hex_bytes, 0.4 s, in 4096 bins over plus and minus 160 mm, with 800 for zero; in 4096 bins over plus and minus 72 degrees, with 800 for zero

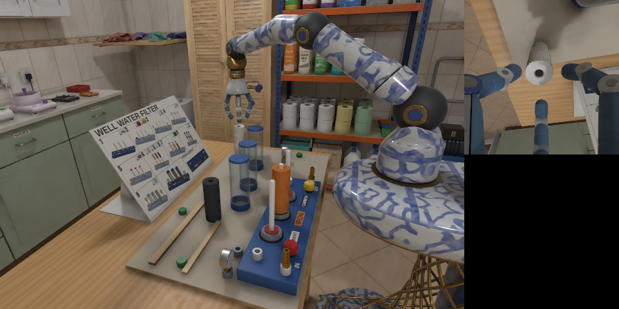R 14 335 1106, 1 100 -2, -87 0 -49, 54, tips 0 -35 147, 31 17 146, -30 17 147. Base. Camera 1308, -2 41 91, 100 4 0

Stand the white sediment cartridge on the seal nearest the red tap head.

7CD7E48AC8037FC7FF9DD800800800800800800800800800800800800
